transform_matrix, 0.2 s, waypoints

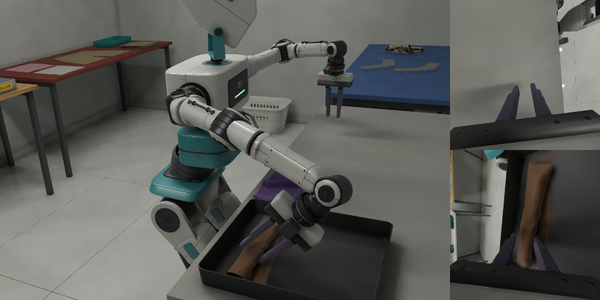R 367 -567 39, -68 4 -73, 73 -5 -68, 45. L 418 363 86, 0 0 -100, -100 9 0, 30. Base. Camera 638 -1414 661, -34 86 -38, 94 35 -4
right matrix: 0.067 0.728 -0.682 0.367 0.998 -0.050 0.044 -0.567 -0.002 -0.684 -0.730 0.039; gripper: 0.045
left matrix: -0.086 -0.996 -0.002 0.418 -0.996 0.086 -0.002 0.363 0.002 0.002 -1.000 0.086; gripper: 0.030
base: 0.000 0.000 0.000

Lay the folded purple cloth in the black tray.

right matrix: 0.067 0.773 -0.631 0.377 0.998 -0.053 0.042 -0.567 -0.001 -0.632 -0.775 0.049
left matrix: -0.086 -0.996 -0.002 0.417 -0.996 0.086 -0.002 0.364 0.003 0.002 -1.000 0.086
base: 0.000 0.000 -0.001
